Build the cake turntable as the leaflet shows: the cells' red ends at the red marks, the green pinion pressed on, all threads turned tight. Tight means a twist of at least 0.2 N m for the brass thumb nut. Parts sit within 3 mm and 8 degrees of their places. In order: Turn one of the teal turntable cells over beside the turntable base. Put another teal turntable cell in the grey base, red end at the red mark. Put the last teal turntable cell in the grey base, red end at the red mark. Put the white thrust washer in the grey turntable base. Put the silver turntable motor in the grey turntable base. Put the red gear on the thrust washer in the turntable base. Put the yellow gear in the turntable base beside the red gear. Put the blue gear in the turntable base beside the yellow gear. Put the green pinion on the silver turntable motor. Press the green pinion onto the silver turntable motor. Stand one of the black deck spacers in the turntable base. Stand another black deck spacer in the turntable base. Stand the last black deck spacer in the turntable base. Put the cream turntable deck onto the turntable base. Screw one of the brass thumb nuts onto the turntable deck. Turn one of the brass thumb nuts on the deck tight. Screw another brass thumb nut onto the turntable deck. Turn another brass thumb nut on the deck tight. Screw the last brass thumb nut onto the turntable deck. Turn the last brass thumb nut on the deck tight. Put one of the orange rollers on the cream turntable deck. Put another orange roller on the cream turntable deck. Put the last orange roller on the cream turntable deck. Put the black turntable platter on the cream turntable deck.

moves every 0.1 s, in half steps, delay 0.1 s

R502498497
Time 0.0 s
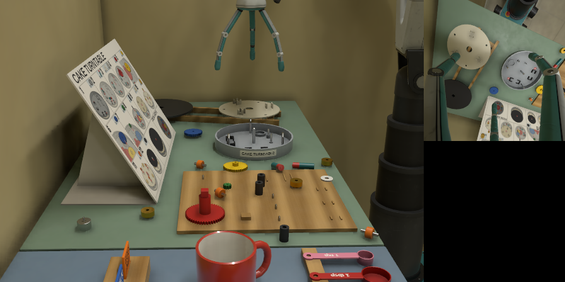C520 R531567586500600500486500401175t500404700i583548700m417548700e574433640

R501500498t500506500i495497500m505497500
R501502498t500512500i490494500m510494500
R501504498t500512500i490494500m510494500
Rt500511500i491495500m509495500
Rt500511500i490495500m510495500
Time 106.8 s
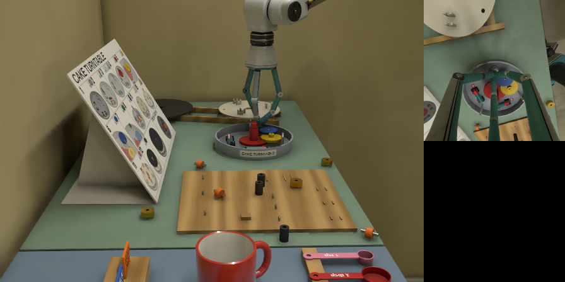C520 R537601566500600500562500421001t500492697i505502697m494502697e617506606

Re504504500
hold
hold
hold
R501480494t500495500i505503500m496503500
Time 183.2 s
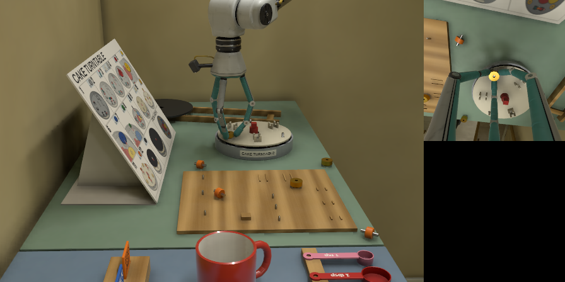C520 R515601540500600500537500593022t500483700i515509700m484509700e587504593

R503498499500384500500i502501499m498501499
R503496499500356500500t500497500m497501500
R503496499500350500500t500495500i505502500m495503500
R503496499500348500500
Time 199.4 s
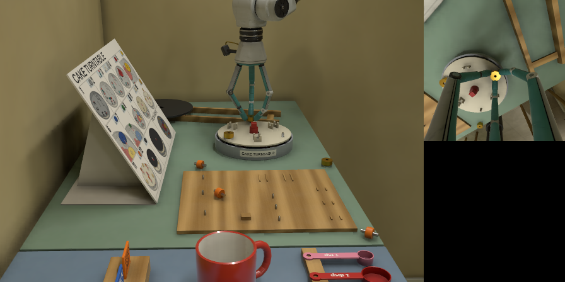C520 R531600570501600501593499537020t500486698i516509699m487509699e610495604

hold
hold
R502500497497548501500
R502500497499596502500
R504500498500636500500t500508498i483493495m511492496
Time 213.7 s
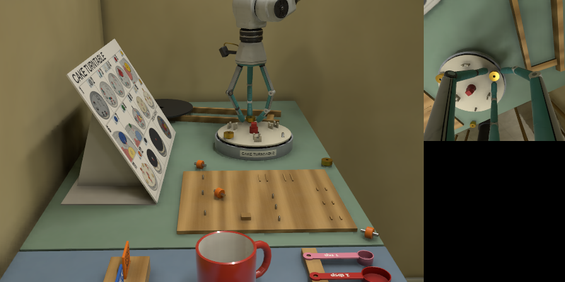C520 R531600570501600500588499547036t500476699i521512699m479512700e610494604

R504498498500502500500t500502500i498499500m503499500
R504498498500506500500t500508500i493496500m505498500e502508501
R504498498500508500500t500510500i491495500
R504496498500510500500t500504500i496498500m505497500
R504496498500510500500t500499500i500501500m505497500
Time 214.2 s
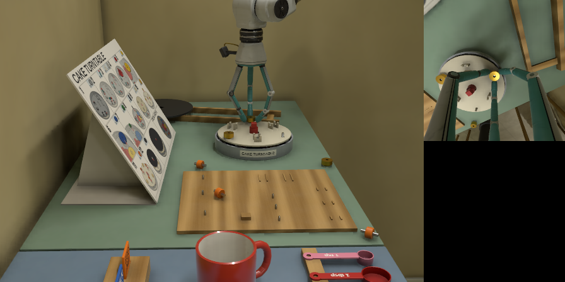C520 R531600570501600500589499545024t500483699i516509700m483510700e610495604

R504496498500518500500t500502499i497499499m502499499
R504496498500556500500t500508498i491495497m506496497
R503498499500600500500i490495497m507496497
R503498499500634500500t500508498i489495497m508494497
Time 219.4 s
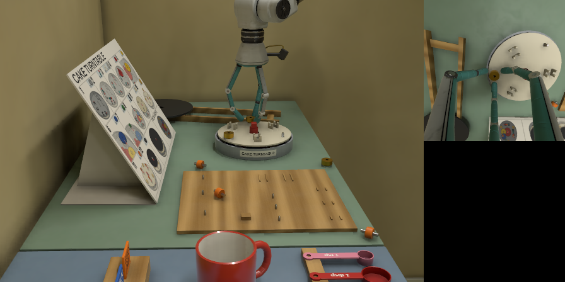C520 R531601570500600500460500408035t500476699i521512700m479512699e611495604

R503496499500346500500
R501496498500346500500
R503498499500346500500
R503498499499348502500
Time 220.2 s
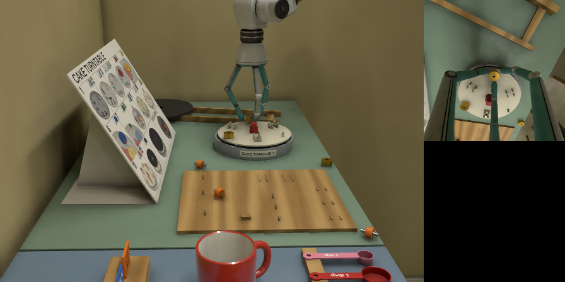C520 R531601570500600499598499481035t500476699i521512700m479512699e611495604

R504498498500396500500
R503498499499444502500
hold
hold
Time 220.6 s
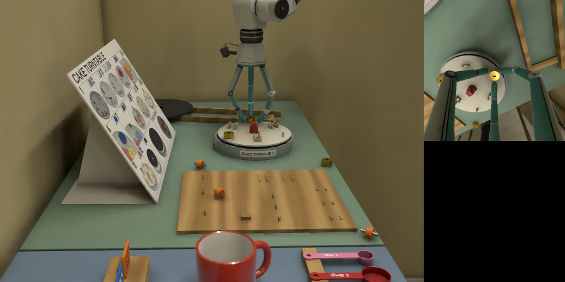C520 R531601570501600500589499546035t500476699i521512700m479512699e610495604

hold
hold
R504496498500504500500t500505500i495497500m505497500
R503496499500508500500t500510500m509495500
R501496498500510500500t500504500i495497500m504498500
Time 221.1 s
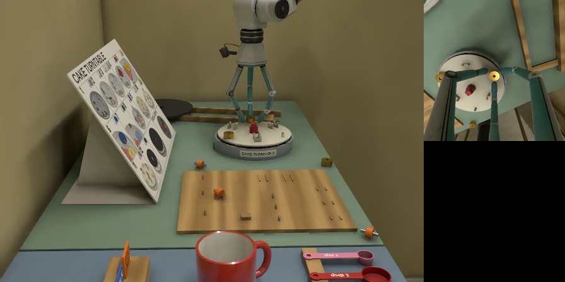C520 R531601570500600500588500547033t500477699i520511700m480512699e610495604

R501498498502510501500t500499500i495497500m504498500
R503498499502510501500t500503499i497498499m503498499
R504498498500518500500t500508498i492496497m509495497
R504498498500556500500t500510498i490495496m511494496
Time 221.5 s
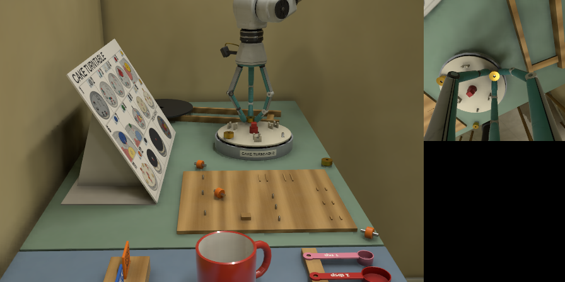C520 R531601570500600500591500542023t500481699i515508700m485509700e610495604

R501498498500600500500t500508498m510494497e502504501
R503496499500632500500t500507498
R503496499500646500500m508493497
R503496499500650500500i490497497
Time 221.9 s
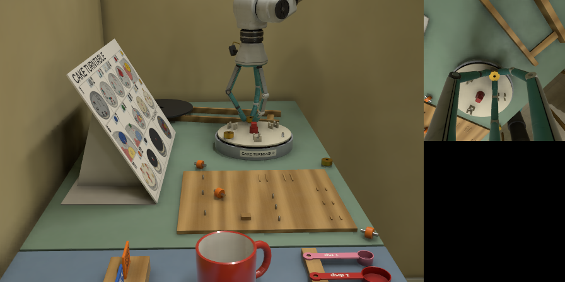C520 R531601570500600500600500497020t500484699i515507699m486509699e610495604

R504498498500650500500t500508498i488496496m510492496e502504501
R504498498500650500500t500509497i487495495m512491495
R504498498500650500500t500510497i485495495m513490495
R502498497500650500500
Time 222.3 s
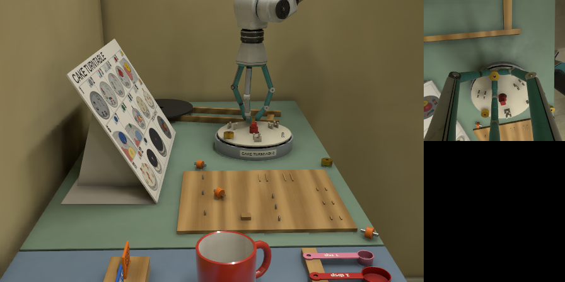C520 R531601570500600500562500421020t500484699i515507699m486509699e611495604

R502496497500650500500
R501496498498650499500i486495495e496506500
R501496498498650499500
R501498498500650500500
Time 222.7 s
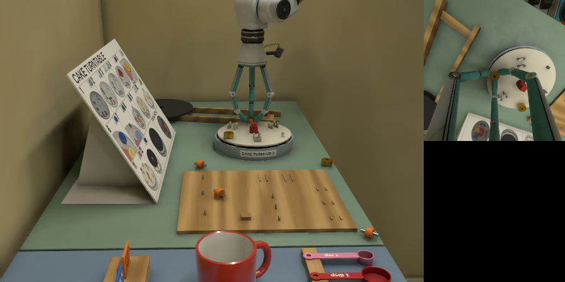C520 R531601570500600500479500402020t500484699i514508699m486509699e611495604

R501498498500650500500
R501498498500650500500
R501498498500652500500e502504501
R503498499500652500500
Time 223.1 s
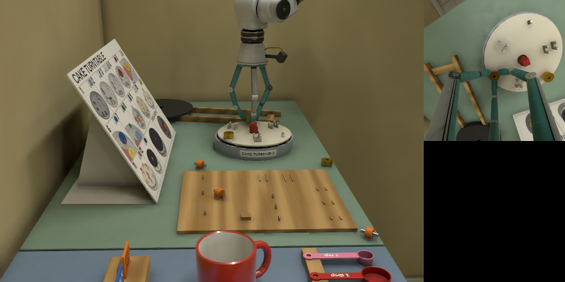C520 R531601570500600500411500454020t500484699i514508699m486508699e611495604

R501496498500650500500
R503496499500650500500i486496496m513491495
R503498499500650500500e496506500
R503498499500650500500
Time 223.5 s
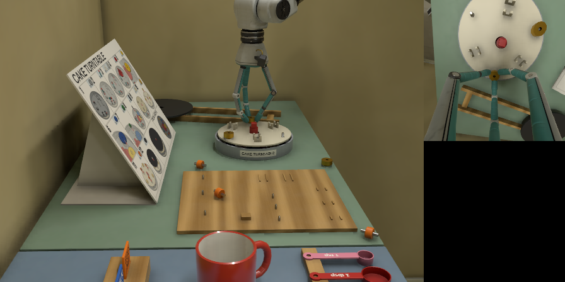C520 R531601570500600500408500539020t500484699i514508699m486508699e611495604

R503498499500650500500
R503498499500650500500
R503498499500650500500
R503498499500650500500e502504501
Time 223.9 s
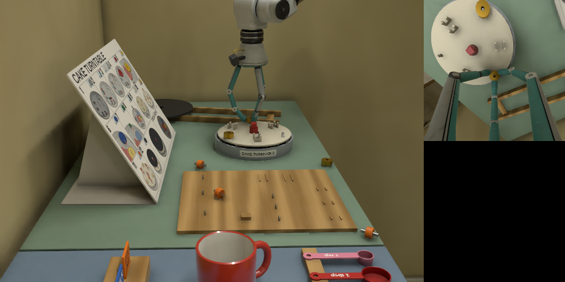C520 R531601570500600500471500596020t500484699i514508699m486509699e610496604

R503498499500642500500i485497496
R503498499500602500500
R503498499500556500500
Rt500508497i488497496m511493496
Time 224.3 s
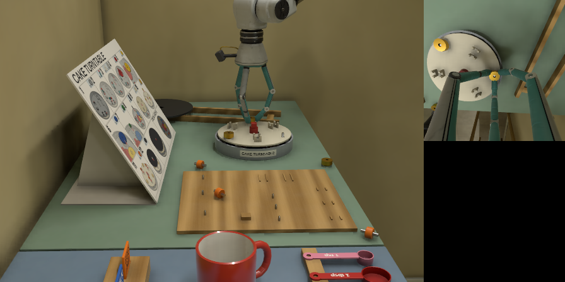C520 R531601570500600500550500587020t500484699i514508699m486509699e611496604

Rt500507498i490498497m509494497
Rm510494496
hold
Rt500503499i495499498m505497498
R504496498500504500500t500500499i499500500m500500501
R504496498500482500500t500499500i501500500m499500500
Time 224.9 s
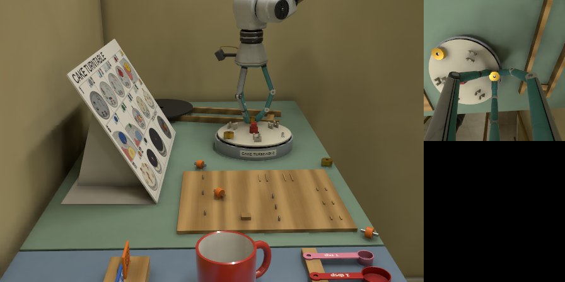C520 R531601570500600500557500582021t500483699i514509699m485509699e611496604

R504496498500436500500t500499500i501501500m499501500
R504498498500392500500t500498500i501501500m498501500
R503498499500366500500t500498500i502502500m498502500
R503498499500360500500t500494500i505503500m495503500e497504501
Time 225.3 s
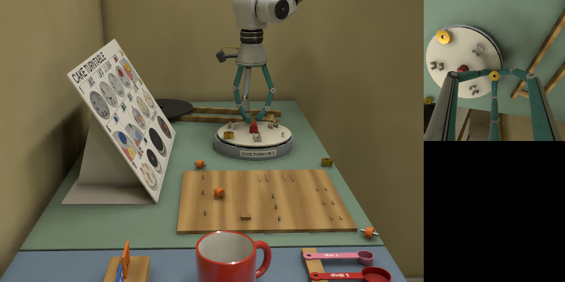C520 R531601570501600500522500598025t500481699i516510700m483510700e610496604

R501496498499358502500t500495501m496502500
R501496498499358502500
R504496498499358502500
R504496498502358501500
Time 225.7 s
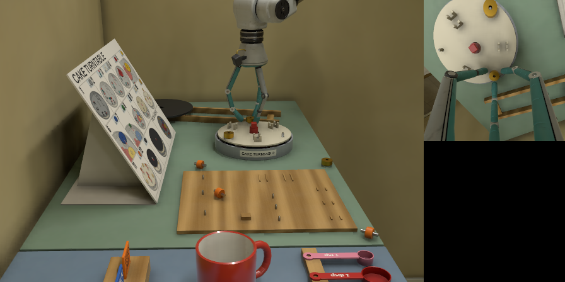C520 R531601570500600500443500582036t500476700i521513700m479512700e611496604

R503496499502358501500e500504500
R503496499500358500500
R503498499500358500500
R503496499500358500500
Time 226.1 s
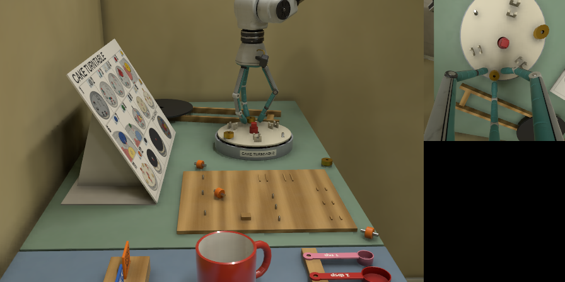C520 R531601570500600500401500513036t500476700i521513700m479512700e611496604

R504498498500356500500
R503496499500356500500
R501498498500358500500e497504501
R501496498500358500500
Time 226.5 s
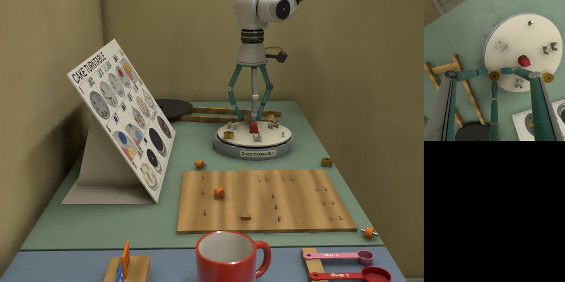C520 R531601570500600500424500435036t500476700i521513700m479512700e611495604

R501496498500358500500
R503496499500358500500
R504498498500358500500
R504498498499358502500e500502500
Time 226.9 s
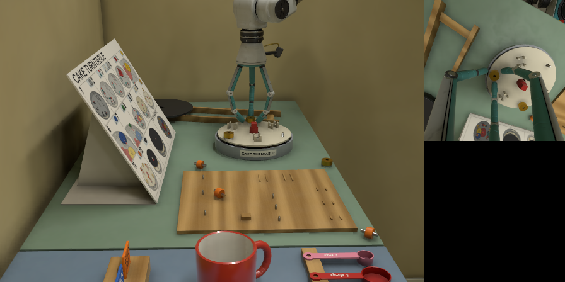C520 R531601570500600500497500400036t500476700i521513700m479512700e611495604

R504498498499358502500
R503496499499358502500
R503496499500358500500
R503496499502356501500
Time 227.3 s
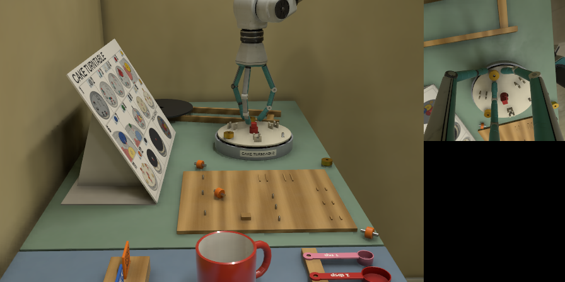C520 R531601570500600499572499430036t500476700i521513700m479512700e611495604

R501496498502356501500e496504500
R501496498499358502500
R501496498499358502500
R503498499500382500500
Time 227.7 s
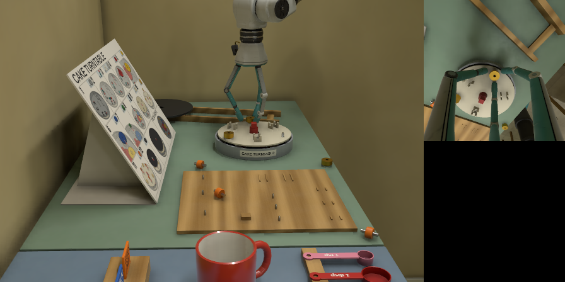C520 R531601570500600500600500497036t500476700i521513700m479512700e610495604

R503498499500426500500
hold
hold
hold
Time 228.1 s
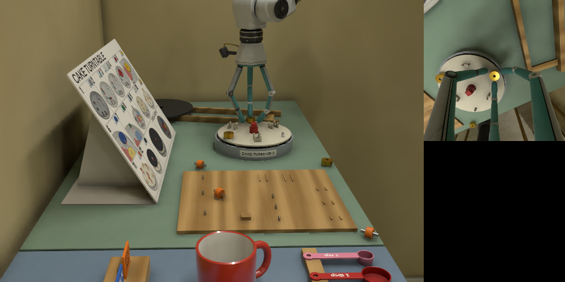C520 R531601570501600500588499548036t500476700i521513700m479512700e610495604

hold
R504496498502504501500t500506500i495497500m505497500
R504496498502508501500t500511500i491494500m509494500
R504496498500510500500t500506498i493496498m507496498
R503498499500510500500t500502500i499499500m501499500
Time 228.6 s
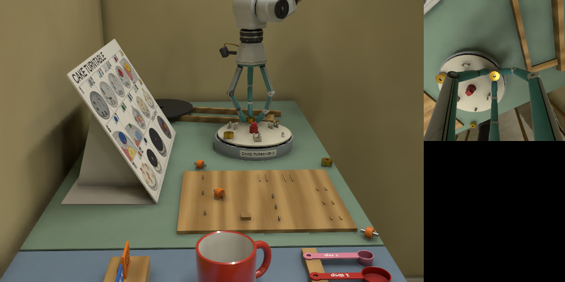C520 R531601570500600500589499546025t500482700i516510700m484510700e610495604

R503498499500510500500t500507498i493496498m507496498
R503496499500518500500t500514496i484491494m516491494
R504496498500556500500t500521493i476486490m525485490
R503498499500598500500t500521492i475486489m524485489e502506501
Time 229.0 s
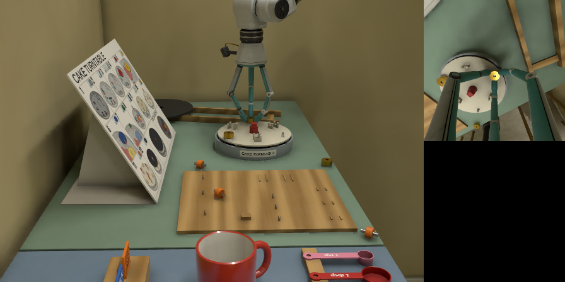C520 R531601570501600500592499540020t500484699i515508699m486508699e610495604

R503496499500632500500t500520493
R504496500500644500500m523487490
R504496500500648500500
R506496499500650500500t500519493
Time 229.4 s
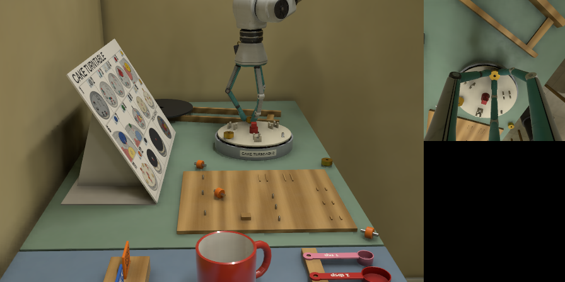C520 R531601570500600499597499476019t500485699i514508699m487508699e610495604

R506496499500650500500e500504500
R506496499501650498500
R504496498501650498500
R504496498500650500500
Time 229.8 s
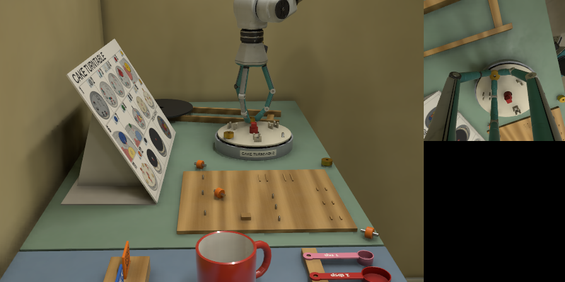C520 R531601570500600499544500410019t500485699i514508699m486508699e611495604

R504496498500650500500
R504496498500648500500e503504502
R505496496500638500500
R503496495500626500500
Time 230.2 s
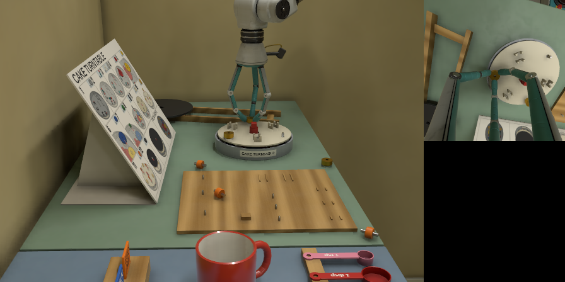C520 R531601570500600500459500409019t500485699i514508699m487508699e611495604

R503496495500616500500
R503496495500608500500
R503496495500602500500
R503496495500598500500
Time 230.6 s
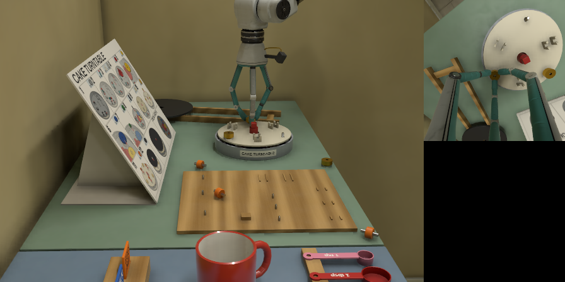C520 R531601570500600500410500457019t500485699i515508699m487509699e611495604

R501496494500594500500i474488490m522485490e496508500
R500496496500592500500i472490489m521482490
R499496497500588500500t500512496i480498493m513483493
R501496498500586500500i480501493m512481493
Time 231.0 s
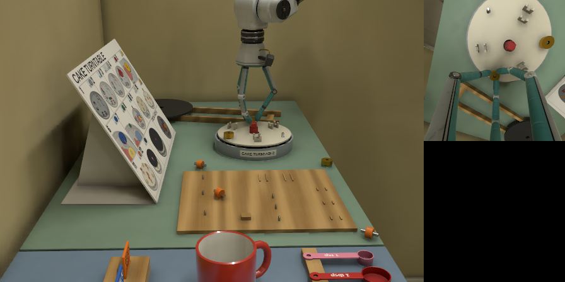C520 R531601570500600500401500512018t500485698i515503699m489513699e611496604

R501496498500586500500t500514496i476501493m513478492
R501496498500586500500t500517494i474501491m515476490
R501496498500586500500t501518494i471500490m517473489
R500496500500584500500i471501490m516472489
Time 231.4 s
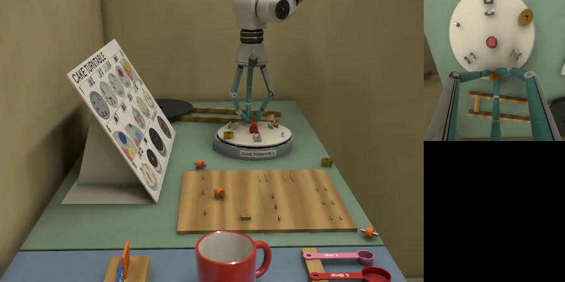C520 R531601570500600500419500558018t500485699i515502698m489513699e610496604

R500496500502582501500t501518494i470503490m516471489
R500496500502578501500t501518494i470504490m515470489e503504502
R502496501502556501500i470505490m515469488
R502496501499532502500
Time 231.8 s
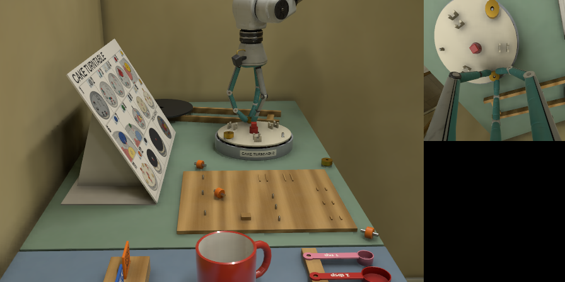C520 R531601570501600501454500589018t500485699i514501698m489513699e610496604

Rt501518494i475507492
hold
R509496501t501517494i477508493
hold
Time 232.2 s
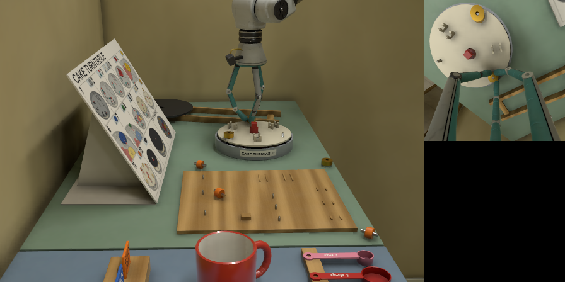C520 R530601570500600500467500594016t500486699i510500697m487514700e610496604

R511496502501498498500t500509497i490500497m511487495
R512496503501494498500t500500501i499500500m500500501
R514496504501490498500t500499500i500501500m499500500
R516496505500490500500t500499500i500502500m497500500
R513492506500492500500t500499499i500502499m497500500
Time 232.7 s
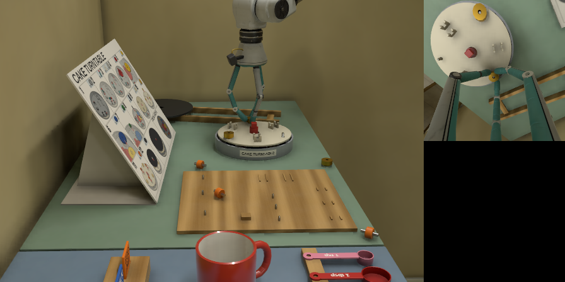C520 R531601570500600500464500593021t500484699i514499698m487516700e610496604

R511484505t500499499i499502499m497501500
R509474505t500493500i505510500m493501500
R508468502t500491500i506512500m494499500
R504470500t500494501i506511501m496497500
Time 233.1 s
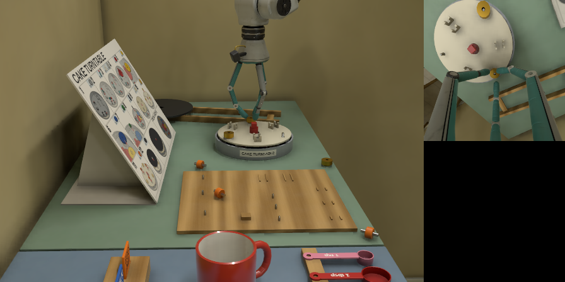C520 R532598571500600500462500593031t500478699i518506698m481516700e612495605

R504480498i502504501
hold
hold
hold
R514496485
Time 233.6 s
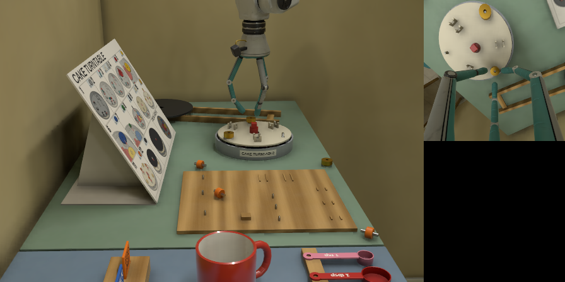C520 R532595571500600500462500592038t500475700i522513700m479513700e613495605

R525496471
R543496446
R553496434e514502504
R553498434
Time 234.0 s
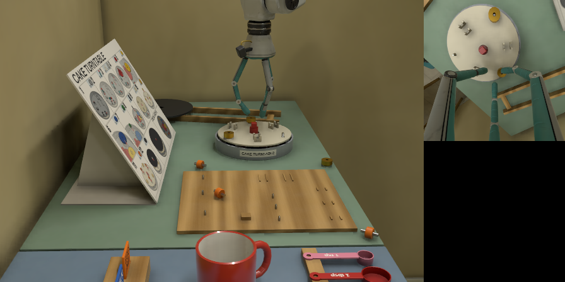C520 R536595565500600500462500592038t500475700i522513700m479513700e614494605

R544498445
R527498467
R515498483
hold
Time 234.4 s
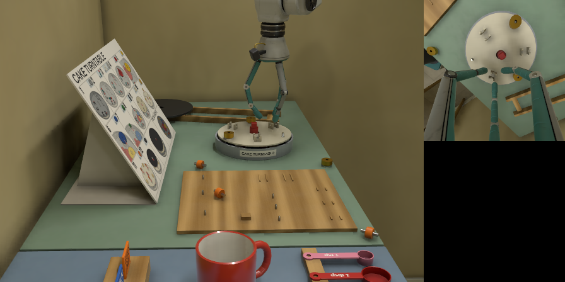C520 R543595557500600501462499592038t500475700i522513700m479513700e616495605

hold
hold
B499501500
B493507500
B483517500
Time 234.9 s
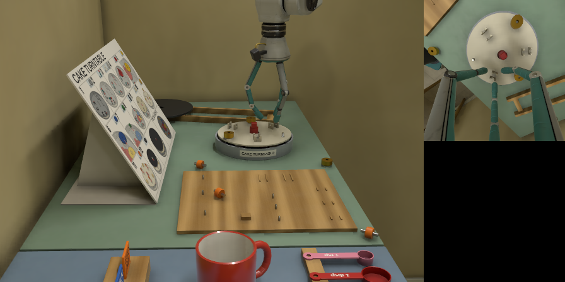C520 R543595557500600500462500592038t500475700i522513700m479513700e616494605

B471528500
B463535500
B460538499
B463535499
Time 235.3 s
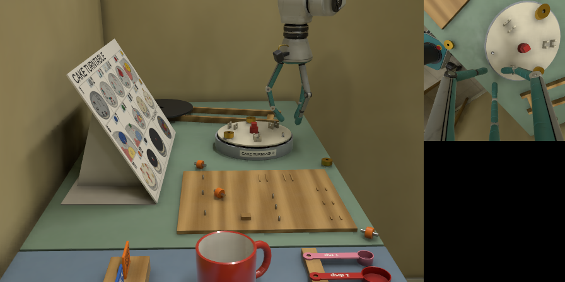C520 R559595551500600500462500592038t500475700i522513700m479513700e629494600

B471528500
B482516500
hold
hold
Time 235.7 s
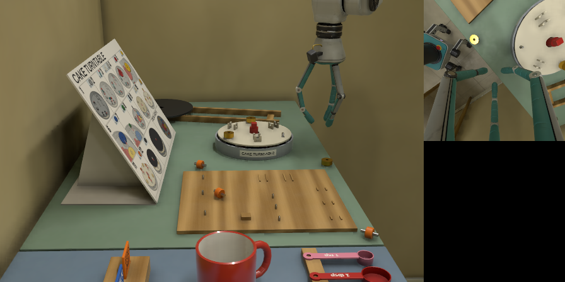C520 R574594544499600501462499592038t500475700i522513700m479513700e645494594

hold
hold
hold
hold
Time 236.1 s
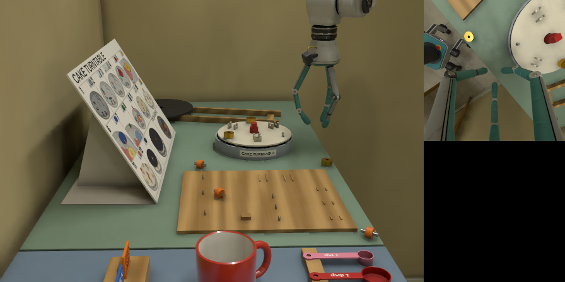C520 R572596547500600500462500592038t500475700i522513700m479513700e645494595

hold
hold
hold
hold
